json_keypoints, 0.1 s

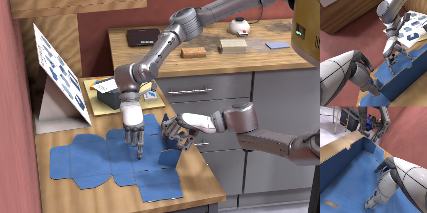R 687 -29 16, 1 0 -100, 13 99 0, 66, tips 10 -5 134, 16 107 135, 7 47 80, -11 44 71. L 611 98 91, 59 -13 -80, -76 24 -60, 17, tips 16 -27 122, 18 -74 123, 7 -46 78, -11 -43 70. Base. Camera 985 1333 911, -23 -85 -47, -96 27 -1
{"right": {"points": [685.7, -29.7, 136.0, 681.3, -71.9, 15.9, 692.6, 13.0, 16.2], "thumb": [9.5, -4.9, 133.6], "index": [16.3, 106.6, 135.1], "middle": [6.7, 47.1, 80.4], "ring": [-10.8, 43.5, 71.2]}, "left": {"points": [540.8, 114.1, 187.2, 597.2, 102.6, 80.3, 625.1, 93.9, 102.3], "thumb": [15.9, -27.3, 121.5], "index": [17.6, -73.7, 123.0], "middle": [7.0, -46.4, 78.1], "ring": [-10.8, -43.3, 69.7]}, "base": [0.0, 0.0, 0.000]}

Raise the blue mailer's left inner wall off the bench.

{"right": {"points": [684.6, -27.7, 114.0, 679.5, -65.7, -5.0, 688.8, 4.3, -6.8], "thumb": [11.0, 5.5, 135.3], "index": [18.2, 100.7, 137.1], "middle": [6.8, 47.1, 80.5], "ring": [-10.8, 42.9, 71.7]}, "left": {"points": [555.9, 149.7, 194.5, 603.9, 133.6, 84.0, 632.7, 118.7, 105.5], "thumb": [15.8, -25.9, 122.1], "index": [17.1, -76.0, 123.4], "middle": [7.0, -46.8, 79.5], "ring": [-10.8, -43.3, 70.4]}}
